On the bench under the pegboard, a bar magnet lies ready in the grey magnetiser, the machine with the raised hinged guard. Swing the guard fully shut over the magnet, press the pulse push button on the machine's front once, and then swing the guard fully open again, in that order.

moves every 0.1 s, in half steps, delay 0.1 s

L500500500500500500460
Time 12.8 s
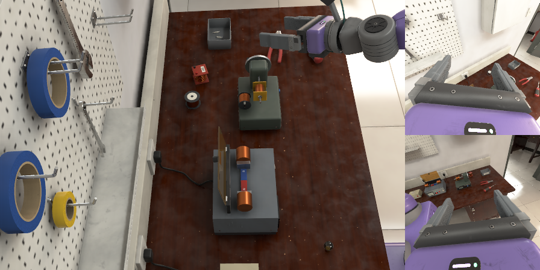C552 R701732549408533522523498597094e749666477 L526691470419530551558526577094e647659448

L484512496500496496460
L461528488499490487460
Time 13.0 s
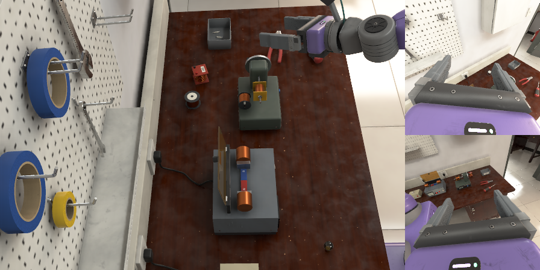C552 R701732549408533522523498597094e749666477 L526692470419530551558526577094e647659448

L444554484499484478460
L438578481498478473468
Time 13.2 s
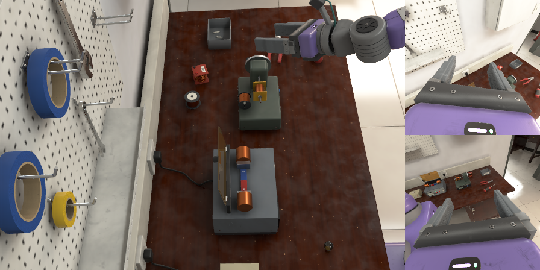C552 R701732549408533522523498597094e749666477 L521696468419536547556522580067e642658449

L442592481499476470500
L452600482499476470500
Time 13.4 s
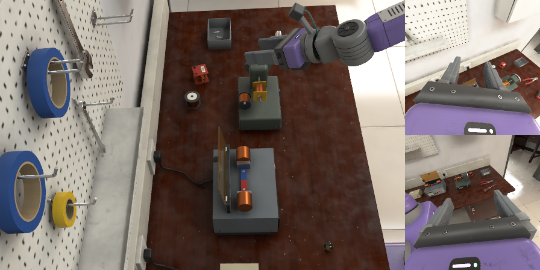C552 R701732549408533522523498597094e749666477 L514705466420545540551517584054e634657452

L459604482497476471500
L463606485497476471500
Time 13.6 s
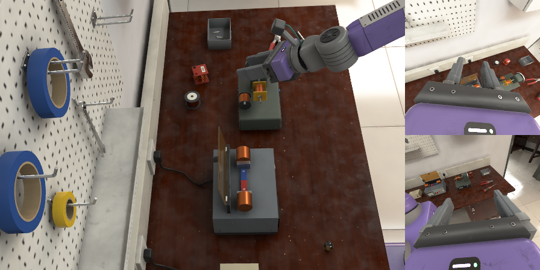C552 R701732549408533522523498597094e749666477 L509717464422554532545512589043e626658454

L467606487499476470500
L470606488499476470500
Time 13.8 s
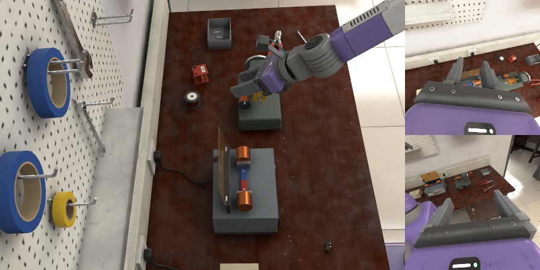C552 R701732549408533522523498597094e749666477 L505729462426563525538507592043e617659455

L471608487497476471500
L474608487497476471500
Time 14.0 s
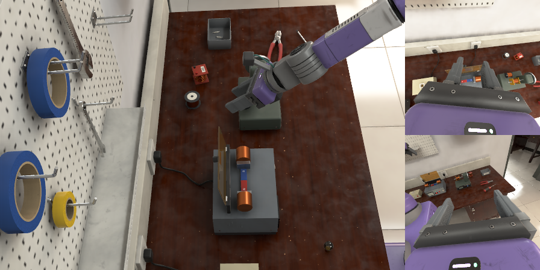C552 R701732549408533522523498597094e749666477 L501741461432571518530504595043e608661456

L475606489499476470500
L474606492499476470500
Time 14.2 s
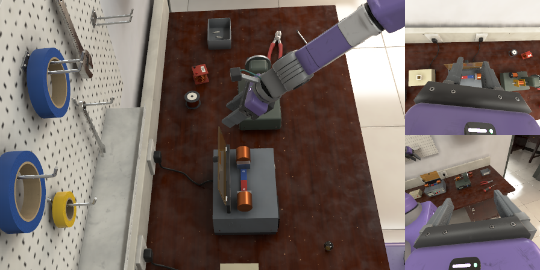C552 R701732549408533522523498597094e749666477 L498753459439579512522502598043e599665457

L477600493499476470500
L478590494498478473500
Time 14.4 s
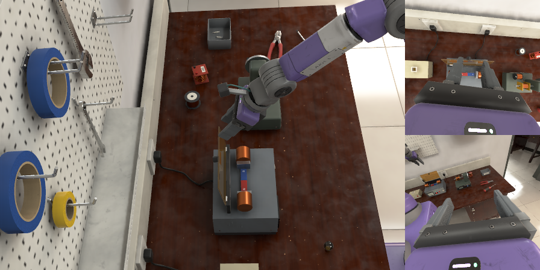C552 R701732549408533522523498597094e749666477 L496765458448585507513500599043e590670457

L482568497498484480500
L487542498498490489500e466532522
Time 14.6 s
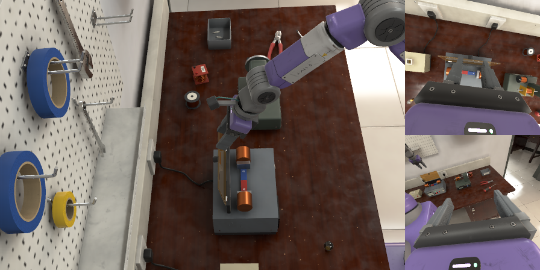C552 R701732549408533522523498597094e749666477 L493774458456590502505500600043e581676459

L495520499500494496500
hold
